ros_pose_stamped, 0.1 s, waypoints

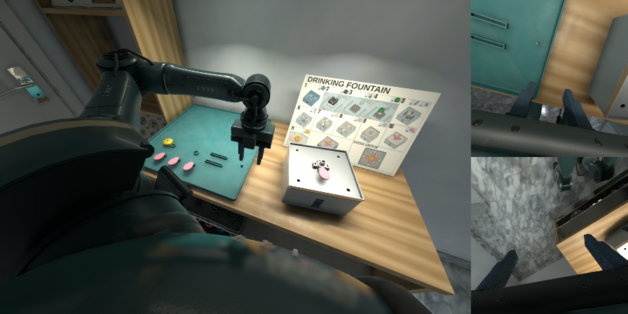R 295 -294 321, 0 0 -100, 0 100 0, 110. L 370 258 126, -1 -1 -100, 42 -91 1, 46. Base. Head 43 46. Camera 88 56 483, 51 48 -71, 69 -73 0
right_pose: {position: {x: 0.2948, y: -0.2939, z: 0.3206}, orientation: {x: 0.001, y: 1.000, z: 0.001, w: 0.000}}
right_gripper: {position: 0.1100}
left_pose: {position: {x: 0.3703, y: 0.2580, z: 0.1259}, orientation: {x: 0.976, y: 0.217, z: -0.007, w: 0.006}}
left_gripper: {position: 0.0459}
base: {forward: 0.0000, left: 0.0000, turn_left: 0.000}
head: {pan: 0.757, tilt: 0.795}

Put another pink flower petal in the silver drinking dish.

right_pose: {position: {x: 0.2949, y: -0.2941, z: 0.3204}, orientation: {x: 0.001, y: 1.000, z: 0.000, w: 0.000}}
left_pose: {position: {x: 0.2959, y: 0.3803, z: 0.1059}, orientation: {x: 0.977, y: 0.212, z: -0.007, w: 0.003}}
head: {pan: 0.752, tilt: 0.794}
